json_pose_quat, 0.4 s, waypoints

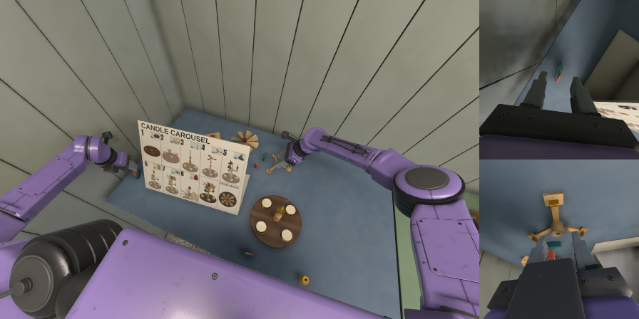R 597 -21 40, -1 50 -87, -100 0 0, 45. L 350 580 79, 24 8 -97, 32 -95 0, 42. Base. Head 17 56. Camera 118 21 711, 54 16 -83, 29 -96 0
{"right": {"position": [0.597, -0.021, 0.040], "rotation": [0.181, -0.684, 0.682, 0.185], "gripper": 0.045}, "left": {"position": [0.350, 0.580, 0.079], "rotation": [0.020, -0.978, -0.162, -0.127], "gripper": 0.042}, "base": [0.000, 0.000, 0.000], "head": [0.296, 0.977]}

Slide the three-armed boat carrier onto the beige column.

{"right": {"position": [0.597, -0.021, 0.024], "rotation": [0.182, -0.684, 0.682, 0.184]}, "left": {"position": [0.351, 0.580, 0.079], "rotation": [0.021, -0.979, -0.159, -0.128]}, "head": [0.297, 0.977]}
